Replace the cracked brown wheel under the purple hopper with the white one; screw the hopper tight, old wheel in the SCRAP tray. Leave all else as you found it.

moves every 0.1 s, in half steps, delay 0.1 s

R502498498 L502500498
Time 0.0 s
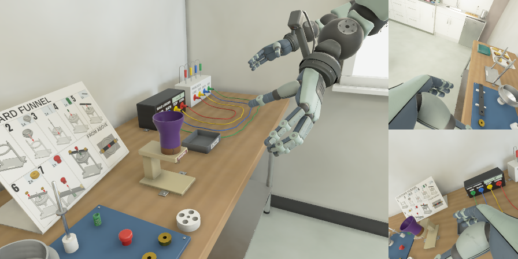C524 R557541478450530419426534558081t513490603i518589604m503590605r489590602e666494489 L528543352416553508489467594081t513510603i518411604m503411605r489410602e587467338

B503502500
B511506500
B523512500
B533518500
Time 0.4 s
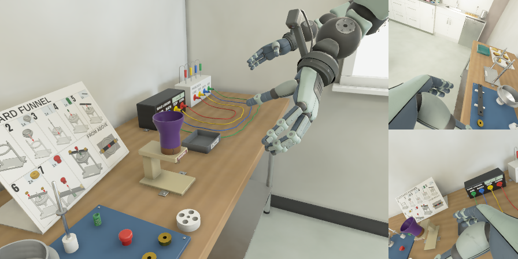C524 R553541478450530419426533558081t513490603i518589604m503590605r489590602e661494490 L524542352415552508489467594081t513510603i518411604m503411605r489410602e581467339

B541523501
L490504499 B546526501
B549527500
B549527500
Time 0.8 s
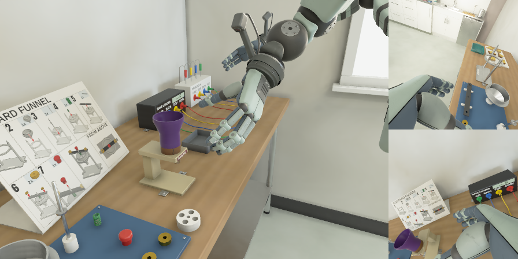C524 R531542480450531419426534558081t513490603i518589604m503590605r489590602e644494492 L503543355416553508488467594081t513510603i518411604m503411605r489410602e565467340

B546525500
B540522500
B532518501
B523513501
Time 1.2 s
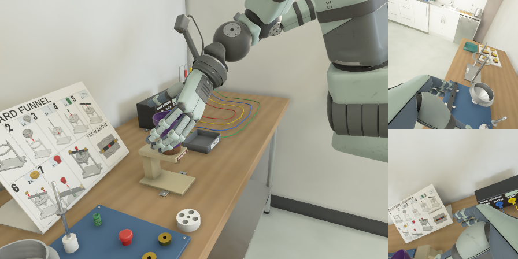C524 R507542483450531419426534558081t513490603i518589604m503590605r489590602e618493495 L479543357416553508488467594081t513510603i518411604m503411605r489410602e539467343

B513507500
hold
hold
hold
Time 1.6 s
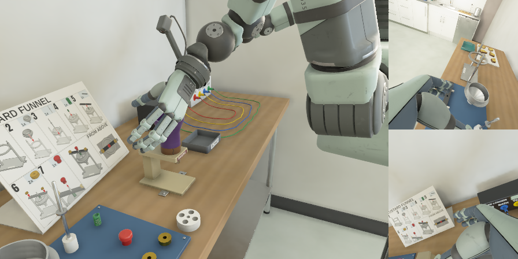C524 R505541483450531419426534558081t513490603i518589604m503590605r489590602e614493496 L476543357416553508488467594081t513510603i518411604m503411605r489410602e535467343

hold
hold
hold
hold
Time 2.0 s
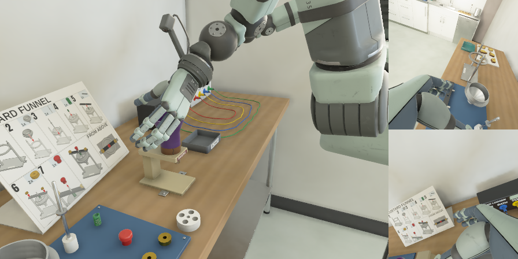C524 R504541484450530419426534558081t513490603i518589604m503590605r489590602e614494496 L476543358416553508488467594081t513510603i518411604m503411605r489410602e535467344

hold
hold
hold
hold
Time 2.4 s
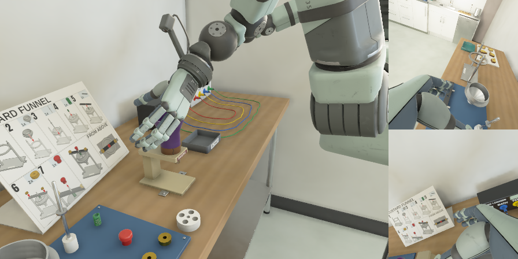C524 R505541484450530419426534558081t513490603i518589604m503590605r489590602e614494496 L476543358415553508488467594081t513510603i518411604m503411605r489410602e535467344

Ri501500500r500493501
Rm501500500r500468497
Ri502500500m502500500r501447475
Rr502456458
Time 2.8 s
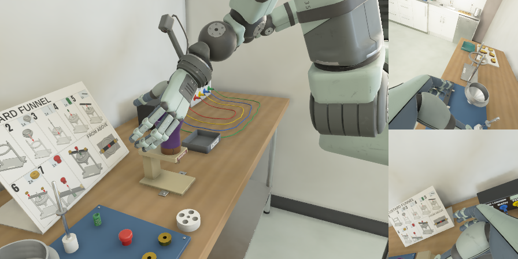C524 R504541484450530419426534558081t513490603i519589604m504590605r490555597e614494496 L476543358416553508488467594081t513510603i518411604m503411605r489410602e535467344

Rr501478462
hold
Rr501499494
Rr501500495
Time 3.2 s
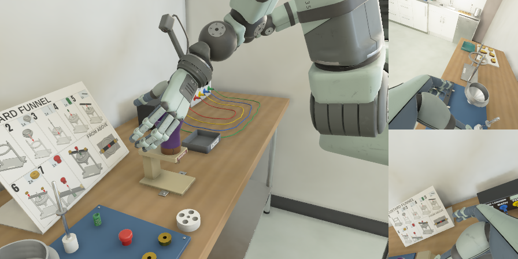C524 R504541484450530419426534558081t513489603i520589604m505590605r491533560e614494496 L476543358416553508488467594081t513510603i518411604m503411605r489410602e535467344

Rr500501496 Lt500501500i500499500
Lt500506498i500493497m500496498r500498499
Lt499513493i500487493m500489494r500493496
Lt500517488i500483488m500484490r500486491
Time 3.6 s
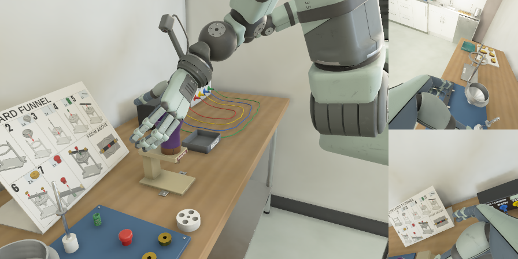C524 R505541484450530419426534558081t513489603i520589604m505590605r491534556e614494496 L476543358416553508488467594081t512514602i518408603m503408604r489409602e535467344

Lt499514489i500485489m500484489r500484489
Lt498508492i500490491r500490492
Lt500504496i500495495m500494495r500493494
Lt501502498r500495496
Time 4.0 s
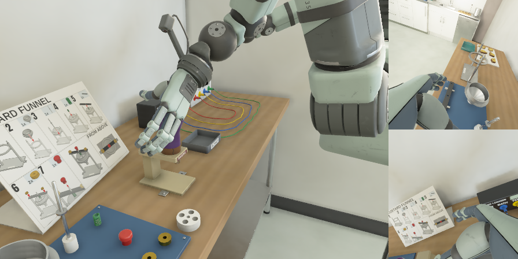C524 R504541484450530419426534558081t513489603i520589604m505590605r491534556e614494496 L476543358416553508488467594081t511530590i518391591m503391593r489393591e535467344

hold
R504500500502500498500t500503501i500494501m500497500 L502498502496502498500t501497503i500505504m500505504r500504504
R506500502506502496500t500505501i500493501m500495500 L502498508488508497500t500496504r500505504e514492535
R512504507509506491500m500495500 L501498520474518496500t500496504i500505504m500506504r500505504e534488570
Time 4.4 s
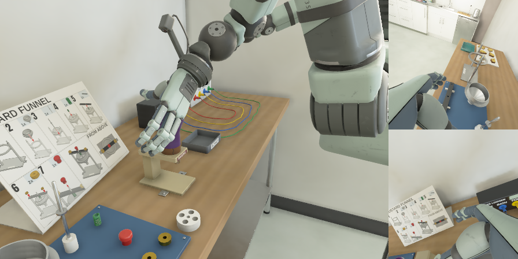C524 R505542484450533420427534559081t513492604i520583605m505587605r491534556e614493495 L476543359416554508490471595081t513529591i518394593m503393594r489393591e536466347

R521508513515510487500t500504501m500495500 L504496534457530493500i500505504m500505504r500505504e538494592
R527510516521512483500t500506501i500497500m500498500 L505496546443540487500t500498502m500504503e528504590
R529510520525516480500t500518502i500491501m500492500r500500498 L503496554435550484500t500498501e523508583
R531512520525518480500t500501500i501500500m500499500r500499500 L501496556435556484500t500497502e541508576
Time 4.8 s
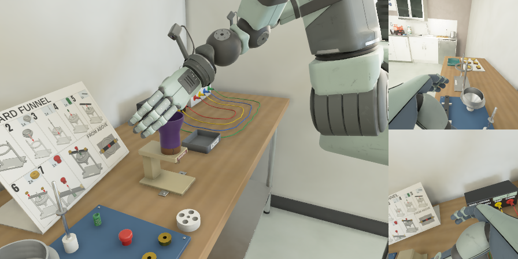C524 R509544488449547429435533569071t513498605i520580605m505583605r491534555e616488491 L477543367423563507514506599081t512526594i518398596m503398598r489397595e542465361

R531512518527518480500t500496499i500503500r500500501 L503496554437560484500t500498500i500503501m500502500e541508556
R531514518527520480500r500500501 L503496556437564484500t500490505i500508503m500505501
R531514518527522482500 L501498556439566484500t500499501i500499500m500499500
R527512516525520484500 L499500554445564483500t500497502i500502501m500501501e468496466
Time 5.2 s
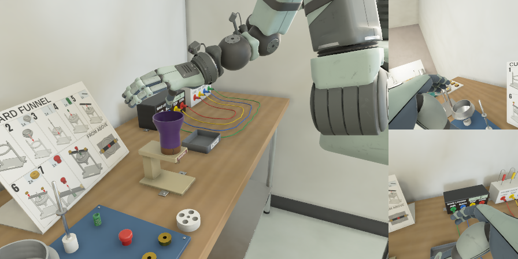C524 R517549494447569451453525585071t513498605i520581606m505582605r491534556e616477480 L478543382436577506563547562081t512519598i518403599m503401599r489398595e550466373

R523510515521518487500 L501500548455558483500t501485506i500509504m500505502e397504422
R521512513519518489500 L501500542461556484500t500503499i500498499m500499500e396510412
R523514513521520489500 L498500540461560486500t500506497m500497499e459502422
R527512516523522491500 L505500548459568484500e481502413
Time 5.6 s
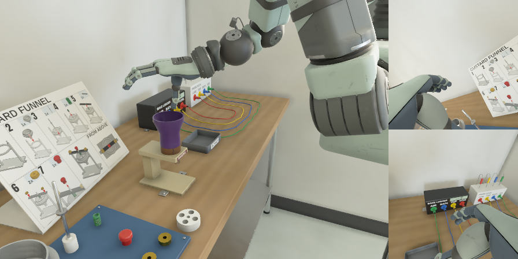C524 R522552499449581471468514594072t513497605i520581606m505582605r491534556e613472472 L478543393449586505586551511081t513519599i518402598m503400599r489398595e535467356

R529510516522520493500 L509498556459572482500m500498499e449522389
R523510513520516493500 L506498558461576482500e425546382
R512508507514512495500 L501500556465578480500e413570389
R504504502508506498500 L499500554467578480500e409586415
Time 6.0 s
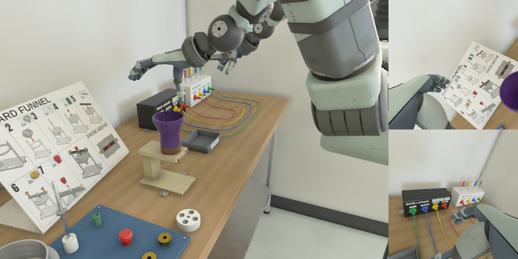C524 R527554503450586489481501598072t513497605i520581606m505582605r491534556e608470465 L479543405463593504580533450081t513522597i518399597m503398598r489398595e522476332

R504504502 L501502554471582482500e414592443
R506502502500502500500 L503504554475584482500e438572472
L505512548477586481500e458550499
R504498500500500500500 L504524538481590479500
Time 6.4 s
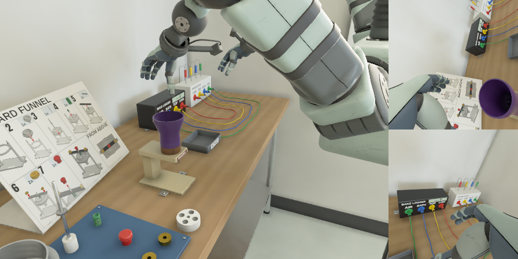C524 R527555503450586491482500598072t513497605i520581606m505582605r491534556e607469465 L479545416480598502537509407081t513522597i518399597m503398598r489398595e508491325

L504536528485590479500
L501546516489588481500
L500548508491592483500
L500536506495594486500
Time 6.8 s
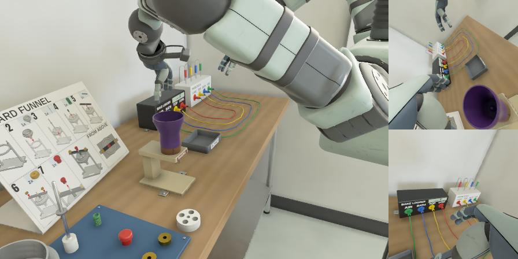C524 R527555503451587491482500598072t513497605i520581606m505582605r491534556e607469464 L479554421495600500470499405081t513522597i518399597m503398598r489398595e501496334

L502524504497598490500
L504512502498602496500
L506504500500602498500
L506500500500602500500
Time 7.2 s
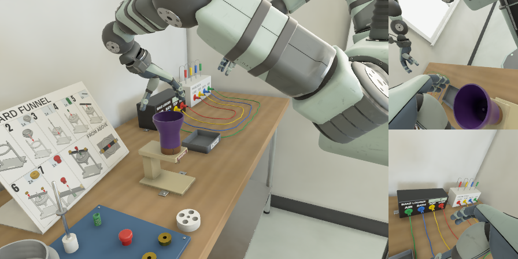C524 R527555503451587491482500598072t513497605i520581606m505582605r491534556e607469464 L480558422500600500412500452081t513522597i518399597m503398598r489398595e501494357

L504500500500604500500
L504500498500602500500
L502500498500602500500e525518583
L502500498500602500500
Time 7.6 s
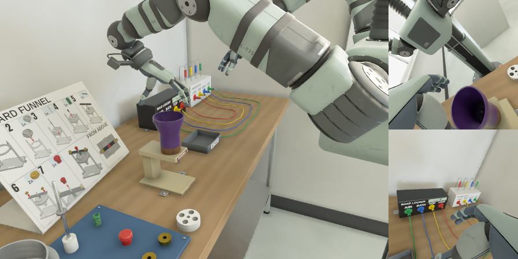C524 R527555503451586491482500598072t513497605i520581606m505582605r491534556e607469464 L480558422500600500404500529081t513522597i518399597m503398598r489398595e508495379

L502502496500600500500
L504502498500592500500e525512547
L504500498500574500500
L502500496500554498500
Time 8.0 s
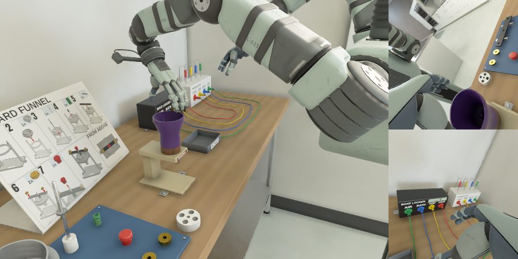C524 R527555503451586491482500598072t513497605i520581606m505582605r491534556e607469464 L480559422499600500445500583081t513522597i518399597m503398598r489398595e514496389

L502500498500530498500
L502500498500512500500
hold
hold
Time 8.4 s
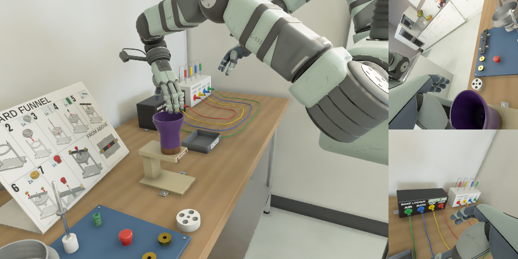C524 R527555503451586491482500598072t513497605i520581606m505582605r491534556e607469464 L480559422500600499457501590081t513522597i518399597m503398598r489398595e516496392

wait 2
R502498496
R504496496 L504498496
hold
R502498498
hold
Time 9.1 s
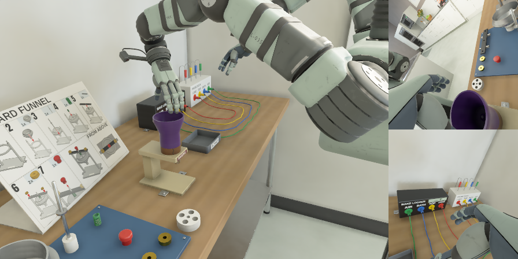C524 R528555503451586491482500598072t513497605i520581606m505582605r491534556e608469464 L480559421500600500457500590081t513522597i518399597m503398598r489398595e516496391

hold
L504506496t500496502i500504502m500504502r500504503
L506514496502500500500t500495503i500505503m500505503r500506504
L508526498i500505503m500505503
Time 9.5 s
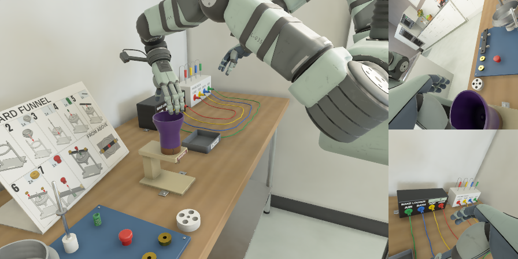C524 R527555503451586491482500598072t513497605i520581606m505582605r491534556e608469464 L481561421500600500457500590081t513520598i518402599m503401600r489401597e516496392

L508534498m500503502e493520508
L508536498
L504530498t500496501i500503501m500502500
L502520498t500502499i500500501m500500501
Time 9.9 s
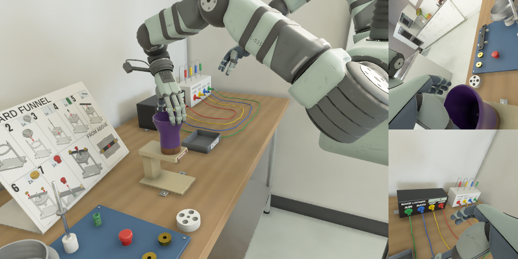C524 R527555503451586491482500598072t513497605i520581606m505582605r491534556e608469464 L482568421500600500457500590081t513516600i518406601m503405602r489404599e516499394

L502510498t500499500i500499500
Lt500487504i500507503m500504502
Lt500500501i500500499m500500499
Lt500502500i500502501m500502501r500503501
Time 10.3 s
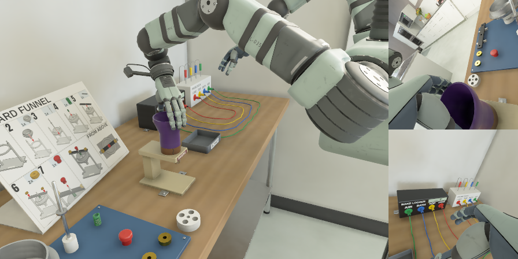C524 R527555503451586491482500598072t513497605i520581606m505582605r491534556e608469464 L482570421500600500457500590081t512511602i518409603m503407603r489404599e516499394

Lt500505498i500503502m500504502r500506503
Li500508504m500508503r500509503
Li500510503m500510502r500510502
Lt500499501i500503501m500499500r500505501
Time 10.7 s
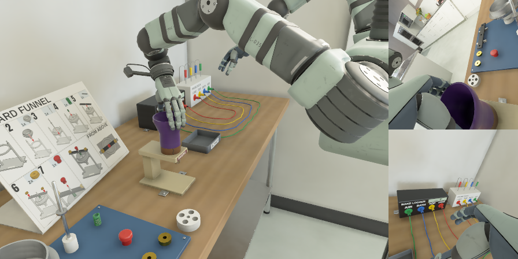C524 R527555503451586491482500598072t513497605i520581606m505582605r491534556e608469464 L482570421500600500457500590081t512516600i518413605m503413605r490413602e516499394

Lt500490504i500502501m500498500
Lt501476505i500509502m500502500
Lt501464503i499519503m500509501
Lt501464501i499522503m500509500
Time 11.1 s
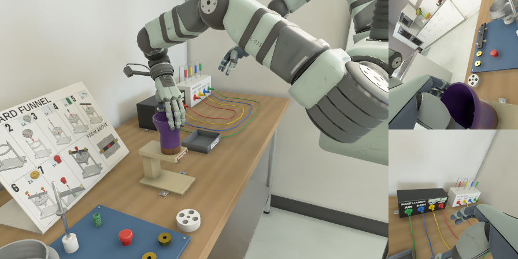C524 R527555503451586491482500598072t513497605i520581606m505582605r491534556e608469464 L482569422500600500457500590081t512509603i518412605m503416605r490414602e516499394

Li499524503m500506500
Li499524503
Li499522503
hold
L504502494500498500500
L504502494500488500500
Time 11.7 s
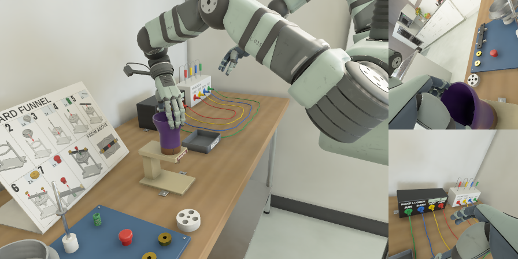C524 R527555503451586491482500598072t513497605i520581606m505582605r491534556e608469464 L482569422500600501457499590081t512508603i518411604m504416605r490414602e516499394

L504504494498474500500
L505502492500456498500t504468501
L507502492500436498500
L507504492500412500500t506468501i497526503
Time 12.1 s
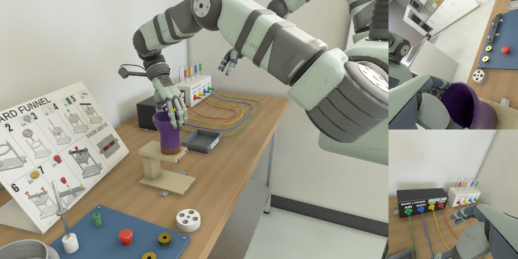C524 R527555503451586491482500598072t513497605i520581606m505582605r491534556e608469464 L482569421500600500431500572081t510509603i519412605m504416605r490414602e510499388

L509504491500394500500
L511504491500388498500t505467501i497523504
L511504491500388498500i498524503
L511506491500388498500
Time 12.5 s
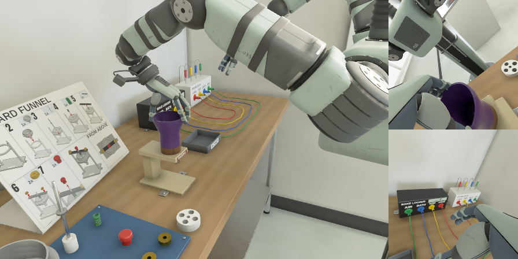C524 R527555503451586491482500598072t513497605i520581606m505582605r491534556e608469464 L482569421499600501400499499081t512510603i516412604m503417605r490414602e503496370

L514506493500386498500
L514506495498388496500
L514506497500388496500e500490402
L514506497500388498500e507492411
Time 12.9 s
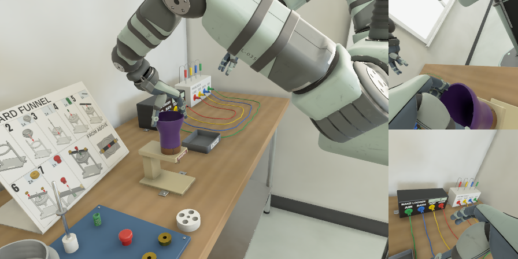C524 R527555503451587491482500598072t513497605i520581606m505582605r491534556e608469464 L483568422499600501435500424081t510509603i516412604m503416605r490414602e503491348

L514506499500388498500
L512506499500386498500
L512506499500388498500t507468502i501524504
L512506499500390498500
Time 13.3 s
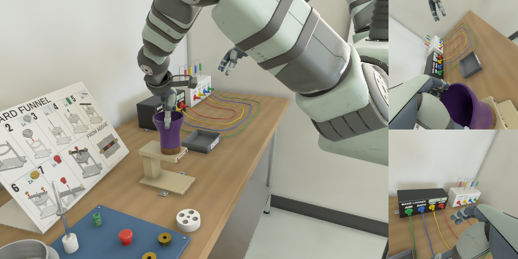C524 R527555503451587491482500598072t513497605i520581606m505582605r491534556e608469464 L483568422500600500515500401081t509508603i516410604m503415605r490414602e508486338

L510506499500388500500
L508506500500390500500t508470501i500526504m500508501e537460588
L508504498500392500500e543466612
L506504498500390500500e550478627
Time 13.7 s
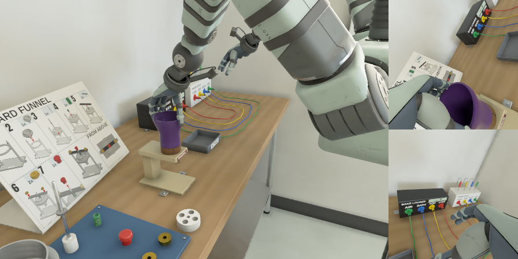C524 R527555503451587491482500598072t513497605i520581606m505582605r491534556e608469464 L483568423501600500583500445081t512507604i517410604m503414605r490414602e516477355

L504504500498390502500
L504502500498386502500
L502502500500390502500
L502502500500412502500t500472501i499528504
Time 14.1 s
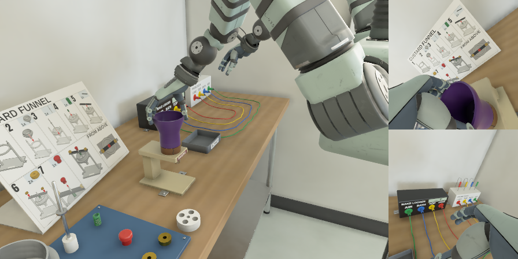C524 R527555503451586491482500598072t513497605i520581606m505582605r491534556e608469464 L482569423501600500599499514081t516507604i517410604m503415606r490414602e524477374

L504502500500440502500
L504502500500468502500t499472501i500528504
hold
Lt498472501i500528504
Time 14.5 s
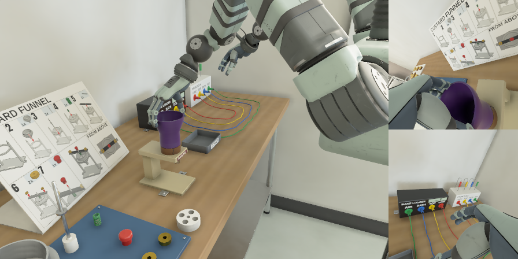C524 R527555503451587491482500598072t513497605i520581606m505582605r491534556e608469464 L482569423500600501586499551081t515507604i517410604m503415606r490414602e527482387

hold
Lt498477501i500521504m500506500
L506502500498500500500t500492502i500508503m500502500
Lt501500500i500499500m500499500
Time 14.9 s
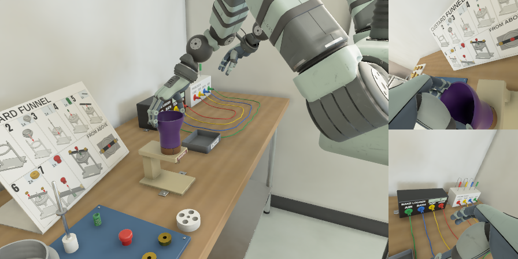C524 R527555503451586491482500598072t513497605i520581606m505582605r491534556e608469464 L482569423500600501586500551081t514507604i518410604m503415606r490414602e527482387

Lt501501500r500499500
Li500499499r500498500
Lt500501500i500499500m500500501r500498500
Lt500502500i500498499m500498500r500497500
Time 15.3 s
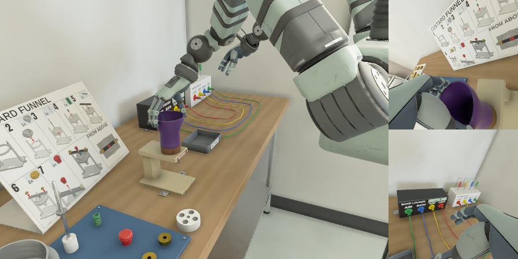C524 R527555503451586491482500598072t513497605i520581606m505582605r491534556e608469464 L482569423500600500586500551081t515509603i518407603m503412606r489413602e527483387

Lt500506498i500494496m500494498r500494498
Lt499507496i500492494m500491495r500492497
Li500496497m500494497r500494497
Lt498502498i500500499
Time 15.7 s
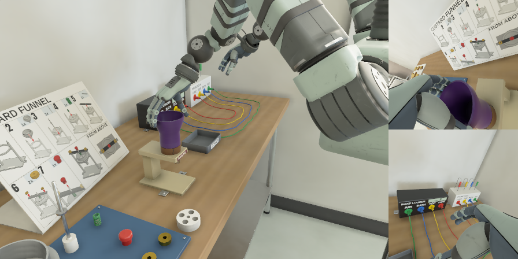C524 R527555503451586491482500598072t513497605i520581606m505582605r491534556e608469464 L483569424500600500586500551081t514517600i518400598m503404602r489405600e527483387

Li500503502
Li500503502
Li500503502
L502498498500502500500t500503499i500499500m500498498r500497498
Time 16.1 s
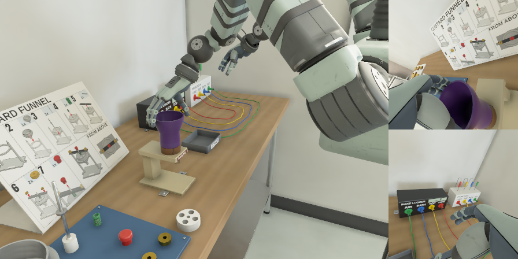C524 R527555503451586491482500598072t513497605i520581606m505582605r491534556e608469464 L483569424500600500586500551081t513517600i518404600m503404602r489404599e527483387

L502496498500516500500t500505497i500495497m500495496r500494496
L502494498502538500500t499505497m500495496
L504492496502572500500t498503498
L506494496500602500500t500502498e472470406
